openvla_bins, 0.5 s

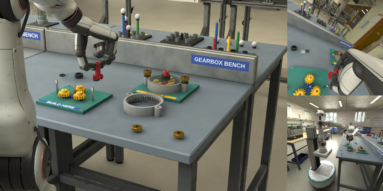R -142 -80 1383, 5 91 40, 81 -27 52, 2, tips 24 49 154, 26 81 156, 9 64 89, -15 61 79, -31 59 72. Base. Camera 536, 0 -93 -36

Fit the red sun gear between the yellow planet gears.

72 134 136 129 125 127 0 128 128 128 128 128 128 128 128 128 128 128 128 128 128 128 128 128 128
